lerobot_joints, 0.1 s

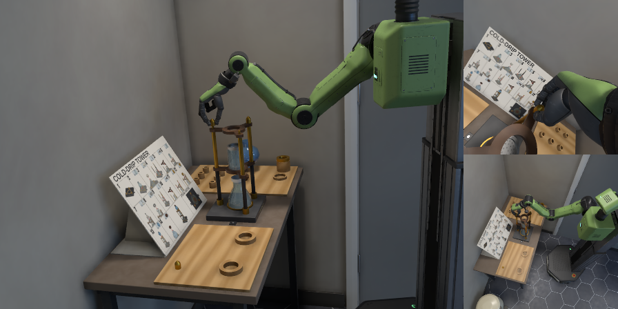R joints 44 6 95 -102 7, 641 -210 328, 0 0 -100, 98 -18 0, 9, tips 15 34 124, 23 58 125, 6 59 125, -10 43 56. Torso joints 741. Base. Camera 566 1481 780, 1 -95 -32, -100 2 -8
{"j1.pos": 43.8, "j2.pos": 6.1, "j3.pos": 94.6, "j4.pos": -101.8, "j5.pos": 7.5, "grip.pos": 9, "thumb_x.pos": 14.9, "thumb_y.pos": 34.2, "thumb_z.pos": 123.9, "index_x.pos": 23.4, "index_y.pos": 57.8, "index_z.pos": 125.2, "middle_x.pos": 6.0, "middle_y.pos": 58.6, "middle_z.pos": 125.1, "ring_x.pos": -9.9, "ring_y.pos": 43.0, "ring_z.pos": 55.7, "t1.pos": 741.0, "forward.pos": 0.0, "left.pos": 0.0, "turn_left.pos": 0.0}

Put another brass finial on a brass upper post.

{"j1.pos": 43.3, "j2.pos": 6.2, "j3.pos": 94.6, "j4.pos": -101.4, "j5.pos": 7.6, "grip.pos": 0, "thumb_x.pos": 15.0, "thumb_y.pos": 44.4, "thumb_z.pos": 120.8, "index_x.pos": 22.4, "index_y.pos": 52.8, "index_z.pos": 123.3, "middle_x.pos": 5.5, "middle_y.pos": 52.7, "middle_z.pos": 123.0, "ring_x.pos": -9.9, "ring_y.pos": 42.4, "ring_z.pos": 56.2, "t1.pos": 741.0, "forward.pos": 0.0, "left.pos": 0.0, "turn_left.pos": 0.0}
